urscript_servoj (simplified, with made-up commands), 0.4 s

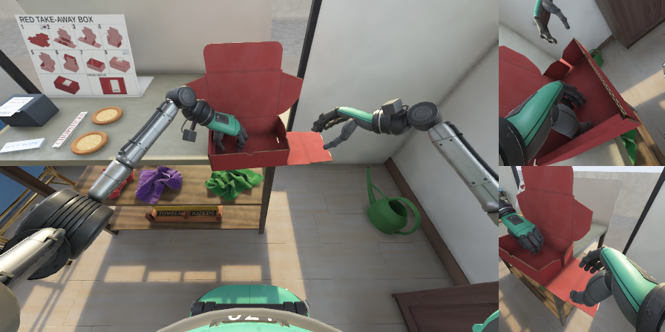R joints 27 50 -16 99 86 -56 2, 540 -214 909, -3 57 -82, 94 30 16, 53, tips 15 13 124, 21 80 125, 4 81 125, -12 81 122, -28 83 109. L joints 50 21 -37 78 67 -77 -56, 565 63 839, 12 0 -99, -11 99 -2, 40, tips 15 -19 125, 22 -74 126, 4 -75 125, -12 -75 121, -27 -77 109. Torso joints 242. Base. Head 0 45. Camera 132 0 1287, 62 0 -79, 0 -100 0
right: servoj([0.4739, 0.8702, -0.2722, 1.7199, 1.5030, -0.9802, 0.0341])
right: rq_move(115)
right: set_thumb([0.015, 0.013, 0.124])
right: set_index([0.021, 0.080, 0.125])
right: set_middle([0.004, 0.081, 0.125])
right: set_ring([-0.012, 0.081, 0.122])
right: set_little([-0.028, 0.083, 0.109])
left: servoj([0.8783, 0.3676, -0.6380, 1.3669, 1.1646, -1.3388, -0.9823])
left: rq_move(149)
left: set_thumb([0.015, -0.019, 0.125])
left: set_index([0.022, -0.074, 0.126])
left: set_middle([0.004, -0.075, 0.125])
left: set_ring([-0.012, -0.075, 0.121])
left: set_little([-0.027, -0.077, 0.109])
set_torso([0.242])
set_base([0.000, 0.000, 0.0000])
set_head([0.0011, 0.7807])

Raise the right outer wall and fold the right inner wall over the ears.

right: servoj([0.1968, 0.7754, -0.0043, 1.4669, 1.8899, -0.9743, -0.3124])
right: set_index([0.021, 0.081, 0.125])
left: servoj([0.8675, 0.3629, -0.6399, 1.3398, 1.1691, -1.3256, -1.0070])
left: rq_move(156)
left: set_thumb([0.016, -0.022, 0.124])
left: set_index([0.022, -0.074, 0.125])
left: set_middle([0.004, -0.074, 0.125])
set_base([0.000, 0.000, -0.0004])
